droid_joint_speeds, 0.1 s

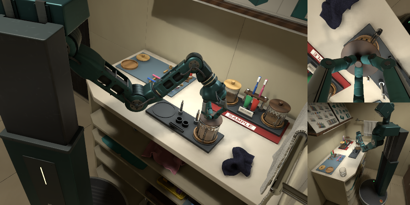R joints 72 40 96 -20 -88 -162, 201 -546 143, -2 -20 -98, 15 97 -20, 12, tips 0 -14 152, 12 7 152, -13 8 152. Torso joints 642. Base. Camera -616 -427 821, 77 12 -63, 22 -97 8

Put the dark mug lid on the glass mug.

[0.00, -0.03, -0.03, 0.00, 0.06, 0.02, 1.00, 0.000, 0.000, 0.000, 0.000, 0.000, 0.000, 0.000, 0.000, 0.000, 0.000, 0.000, 0.000, 0.00]
